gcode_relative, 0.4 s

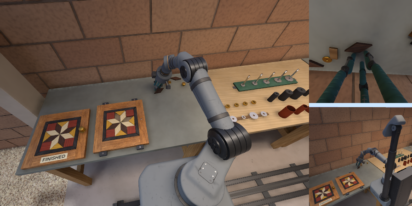R 733 13 28, 33 18 -93, -81 55 -18, 32. Base. Head -10 52. Camera 14 156 768, 61 -11 -79, -17 -99 0

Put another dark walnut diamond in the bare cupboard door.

G91 G1 X-2.4 Y-1.2 Z9.3 A0.6 B5.8 C-11.0 S56.3
